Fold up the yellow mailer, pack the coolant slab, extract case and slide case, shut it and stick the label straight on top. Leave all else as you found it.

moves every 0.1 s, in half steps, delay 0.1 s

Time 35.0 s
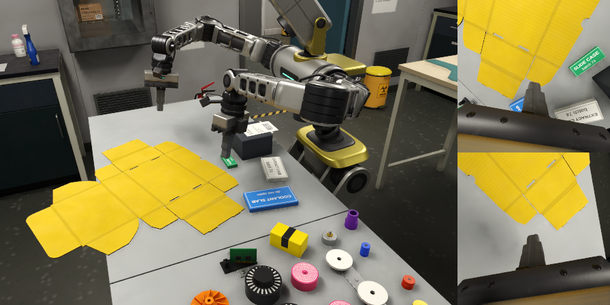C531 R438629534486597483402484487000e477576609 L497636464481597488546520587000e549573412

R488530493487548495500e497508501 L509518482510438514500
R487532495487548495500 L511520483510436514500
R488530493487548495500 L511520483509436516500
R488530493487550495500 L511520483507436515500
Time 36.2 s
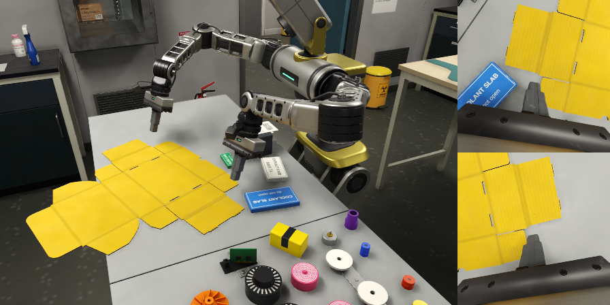C531 R431646531475594477432500573000e475582608 L503646454474594477432499573000e555580408

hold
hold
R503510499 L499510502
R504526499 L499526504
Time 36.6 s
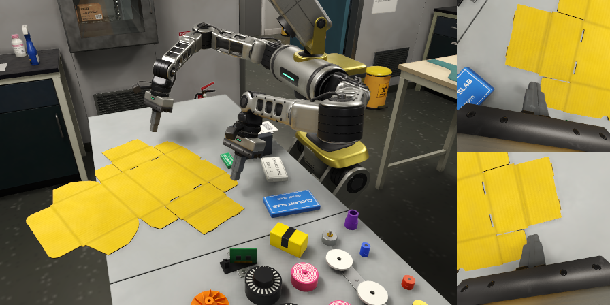C531 R431646531475594477432500573000e475582608 L503646454474594477432500573000e555580408

R504536499 L499536504
R504538499e497510497 L499538504
R505538498e496506492 L498538506
R503536497 L498536506
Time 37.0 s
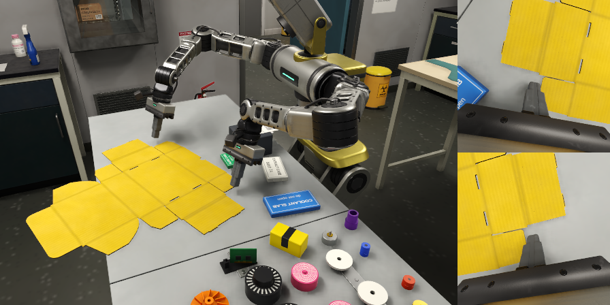C531 R432653531475594477432500573000e474585608 L502653455474594477432500573000e552583408

R501526498 L497526501
R500512500
hold
hold
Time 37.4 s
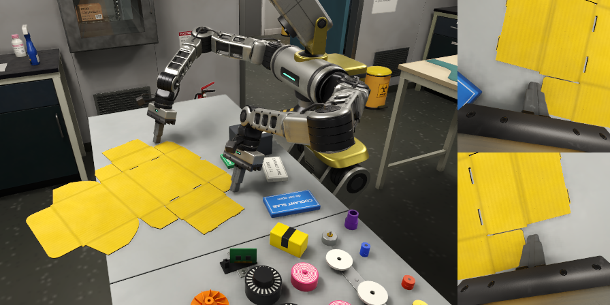C531 R433657530474594476432500573000e474586607 L502657456474594476432500573000e551585409

R503508497 L494508504
R507502492 L491502507
R510502489 L488502510
R510500489 L490500509
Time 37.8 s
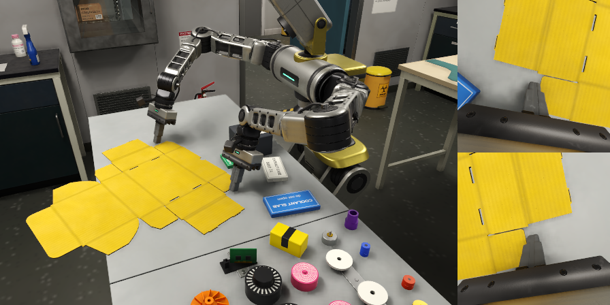C531 R434657529475594477432500573000e474585606 L501657457475594476432500573000e549585409

R505496491 L493496508
R506492496498500499500 L494492504
R516490502498506499500 L492490499502506501500
R528494510498510499500 L489494496502512501500e510488497
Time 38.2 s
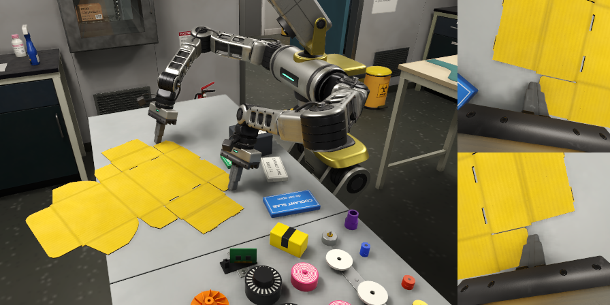C531 R435656530474594478434499575000e474585607 L500656457475594476433501574000e549585410

R542498520498516499500 L484496492501520503500e518492492
R552500527499522497500 L481498489501524503500
R558500528497526497500 L477498487503526503500
R559500526496526499500 L474498489503528503500
